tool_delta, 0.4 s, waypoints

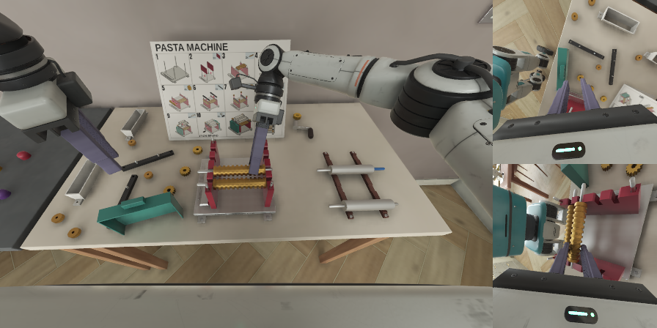R 19 382 275, -18 75 -64, -3 64 77, 30. L -271 276 216, 0 100 0, -53 0 85, 29. Base. Head 0 53. Camera 494, 0 80 60, 100 0 0

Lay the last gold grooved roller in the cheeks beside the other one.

R498507507500501500470 L500500500500500500500 B500500500 E500500
